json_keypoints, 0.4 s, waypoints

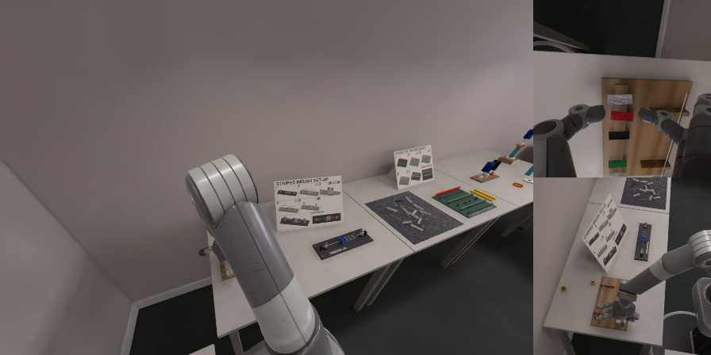R 525 60 68, 6 -1 -100, 99 -12 7, 50, tips 0 -38 160, 30 122 159, 0 35 162, -30 125 157. Camera 19 116 850, 75 -38 -55, -45 -89 0
{"arm": {"points": [517.2, 61.0, 187.7, 490.5, 64.1, 65.6, 559.5, 55.6, 70.2], "thumb": [0.0, -37.8, 159.6], "index": [30.3, 122.2, 159.2], "middle": [0.0, 35.2, 161.6], "ring": [-30.3, 124.7, 157.0]}}

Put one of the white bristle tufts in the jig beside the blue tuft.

{"arm": {"points": [516.0, 62.5, 148.1, 490.1, 64.8, 25.8, 560.4, 59.8, 31.2], "thumb": [0.0, -38.2, 159.4], "index": [30.3, 126.1, 155.4], "middle": [0.0, 34.7, 161.2], "ring": [-30.3, 124.6, 157.1]}}
